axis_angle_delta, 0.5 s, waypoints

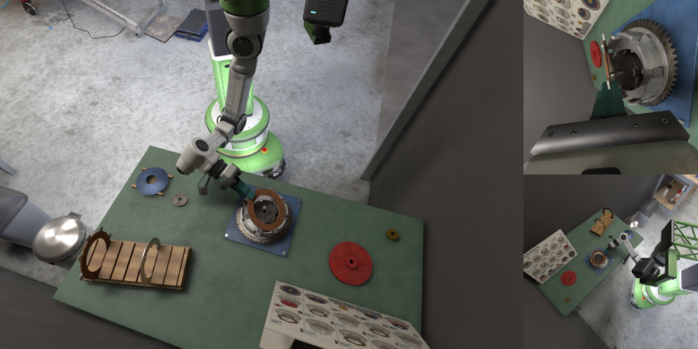R 720 -87 124, 62 62 -49, -26 -42 -87, 3. Base. Camera 1136 -158 970, -49 13 -86, 24 97 1

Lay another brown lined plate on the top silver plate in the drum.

position: -0.5 -0.6 0.1; rotation: 0.65 -0.73 -0.21 0.2; gripper: 1.6
base: 0.0 0.0 0.0
